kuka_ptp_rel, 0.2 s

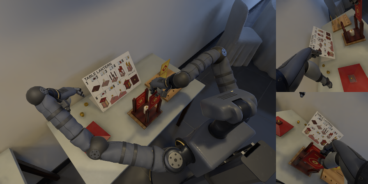R joints 125 10 -80 108 89 -89 85, 388 91 1117, 4 3 -100, 96 29 5, 0, tips 15 38 124, 21 54 125, 4 53 125, -13 52 121, -28 52 109. L joints 106 54 -52 42 94 -113 -54, 540 490 1146, 0 0 -100, -57 82 0, 96, tips 15 12 123, 21 -106 124, 4 -106 125, -13 -107 122, -28 -104 102. Torso joints 583. Base. Camera 8 435 1795, 52 -32 -79, -53 -85 0

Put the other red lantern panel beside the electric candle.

R: PTP_REL {A1 -0.90, A2 -0.07, A3 -1.34, A4 1.90, A5 -1.55, A6 1.06, A7 1.54}
R: GRIP(0.0)
L: PTP_REL {A1 -0.03, A2 0.08, A3 0.03, A4 0.10, A5 0.04, A6 -0.01, A7 0.03}
